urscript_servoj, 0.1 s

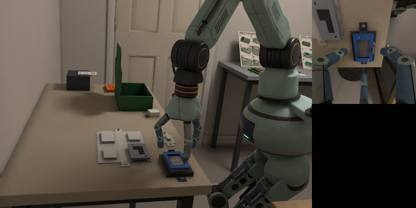R joints -43 37 90 -8 45 -109, 381 386 69, 0 2 -100, -92 38 0, 88, tips 0 -52 146, 45 26 147, -45 26 147. Torso joints 249. Camera 519 1129 439, -8 -95 -32, -100 6 8
servoj([-0.7588, 0.6529, 1.5758, -0.1382, 0.7886, -1.8980])
rq_move(97)
set_thumb([0.000, -0.052, 0.146])
set_index([0.045, 0.026, 0.147])
set_middle([-0.045, 0.026, 0.147])
set_torso([0.249])

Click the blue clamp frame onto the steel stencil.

servoj([-0.7663, 0.5878, 1.5548, -0.1285, 0.8770, -1.9057])
rq_move(94)
set_thumb([0.000, -0.053, 0.146])
set_index([0.046, 0.027, 0.147])
set_middle([-0.046, 0.026, 0.146])
